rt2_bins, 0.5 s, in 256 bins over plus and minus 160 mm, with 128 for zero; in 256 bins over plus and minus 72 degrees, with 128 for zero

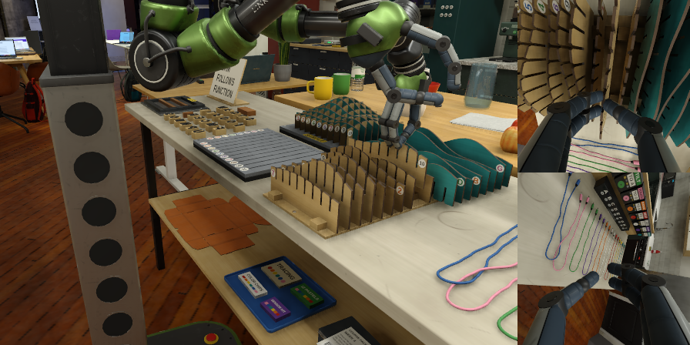R 336 -489 286, 57 -58 -59, 41 -42 81, 12, tips 0 -15 145, 12 14 147, -12 14 147. L 489 -248 126, -17 -5 -98, 98 12 -17, 0, tips 0 7 144, 12 -8 146, -12 -8 146. Base. Camera -100 -905 381, 35 86 -36, 92 -38 -1

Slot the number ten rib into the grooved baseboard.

0 128 128 128 128 128 128 230 128 128 128 128 128 128 128 128 128 128 129 154 128 128 129 255 128 128 128 128 128 128 128 128 128 128 128 128
